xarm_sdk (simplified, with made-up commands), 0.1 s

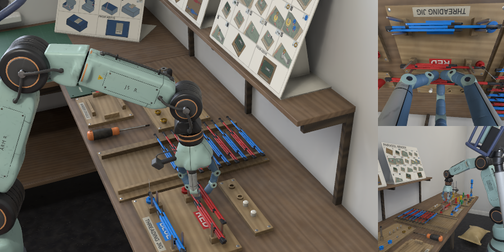R 453 -146 91, 7 -6 -100, 49 87 -2, 13, tips 0 -13 145, 9 2 144, -20 11 147. Base. Camera 73 -1149 952, 29 80 -53, 93 -36 -4
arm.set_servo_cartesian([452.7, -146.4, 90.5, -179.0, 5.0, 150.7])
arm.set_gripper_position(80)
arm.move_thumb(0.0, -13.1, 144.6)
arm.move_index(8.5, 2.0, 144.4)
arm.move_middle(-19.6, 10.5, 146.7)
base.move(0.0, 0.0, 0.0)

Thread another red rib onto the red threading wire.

arm.set_servo_cartesian([453.5, -146.7, 90.2, -178.5, 5.1, 150.7])
arm.set_gripper_position(0)
arm.move_thumb(0.0, -11.5, 144.7)
arm.move_index(4.4, 2.7, 142.8)
arm.move_middle(-11.7, 6.5, 143.7)
base.move(-0.1, 0.0, 0.0)
